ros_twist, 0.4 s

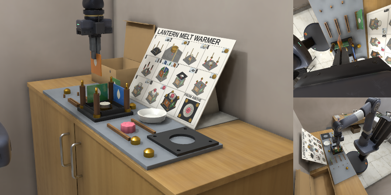R 496 52 194, 1 0 -100, 100 0 1, 3. Base. Camera -37 -1075 414, 53 80 -29, 84 -55 1

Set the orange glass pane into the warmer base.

twist: {linear: {x: -0.129, y: -0.158, z: 0.023}, angular: {x: 0.00, y: -0.01, z: 0.00}}
gripper: {position: 0.000}
cmd_vel: {linear: {x: 0.000, y: 0.000}, angular: {z: 0.000}}
